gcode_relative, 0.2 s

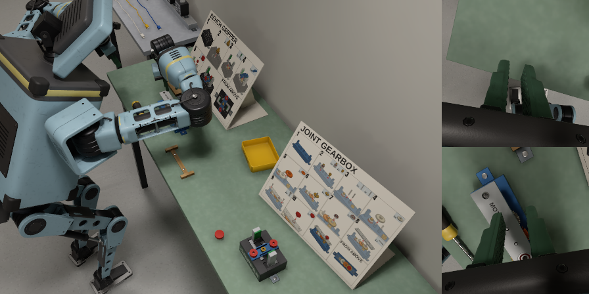R 497 -86 117, 14 8 -99, 87 -49 8, 25. L 427 195 115, 30 -5 -95, -16 -99 0, 15. Base. Camera -233 -1180 1184, 45 50 -74, 74 -67 0

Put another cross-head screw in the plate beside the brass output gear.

T1 G91 G1 X27.0 Y38.3 Z-6.7 A-2.7 B2.2 C17.9 S24.7
